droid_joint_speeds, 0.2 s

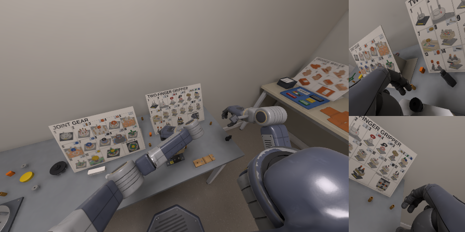R joints 102 42 -65 116 50 -78 -1, 406 -442 252, 17 -2 -99, 97 -17 17, 35, tips 15 22 124, 24 72 126, 6 72 125, -10 40 66, -21 39 60. L joints -36 54 -46 54 -7 -110 103, 473 -127 152, 9 8 -99, -75 -65 -12, 44, tips 15 -17 124, 24 -76 126, 6 -76 125, -10 -41 66, -21 -39 60. Torso joints 662. Base. Head -20 46. Camera 109 -29 725, 65 -24 -72, -34 -94 0

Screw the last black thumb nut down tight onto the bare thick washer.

[0.00, 0.00, 0.00, 0.01, -0.01, -0.01, 0.01, 0.63, 0.000, 0.000, 0.000, 0.000, 0.000, 0.000, 0.000, 0.000, 0.000, 0.000, 0.000, 0.000, 0.000, 0.000, 0.000, 0.01, -0.01, 0.00, 0.02, 0.00, -0.01, 0.00, 0.54, 0.000, 0.000, 0.000, 0.000, 0.000, 0.000, 0.000, 0.000, 0.000, 0.000, 0.000, 0.000, 0.000, 0.000, 0.000, 0.000, 0.000, 0.000, 0.00, 0.00, 0.00]
